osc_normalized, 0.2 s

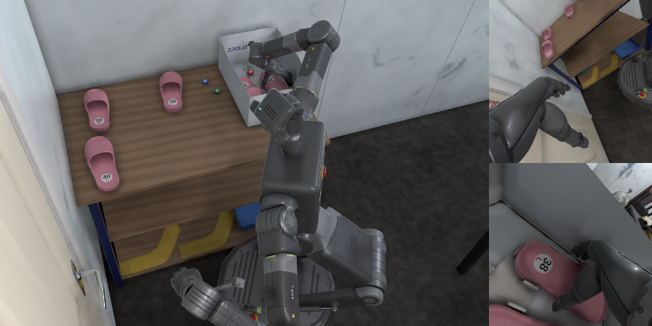R 161 -649 43, -1 2 -100, -84 -54 0, 96, tips 15 -12 123, 22 105 124, 5 106 126, -12 106 122, -28 105 102. L 239 451 216, -1 2 -100, -55 83 2, 96, tips 15 11 123, 21 -105 125, 4 -104 125, -13 -105 121, -28 -103 103. Base. Camera 66 992 1487, 8 -63 -78, -98 -18 5

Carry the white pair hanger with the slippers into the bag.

[-0.005, -0.002, 0.220, 0.000, 0.000, 0.000, -1.00, 0.000, 0.000, 0.000, 0.000, 0.000, 0.000, 0.000, 0.000, 0.000, 0.000, 0.000, 0.000, 0.000, 0.000, 0.000, 0.000, 0.000, 0.000, 0.000, 0.000, 0.000, -1.00, 0.000, 0.000, 0.000, 0.000, 0.000, 0.000, 0.000, 0.000, 0.000, 0.000, 0.000, 0.000, 0.000, 0.000, 0.000, 0.000, 0.000, 0.000]
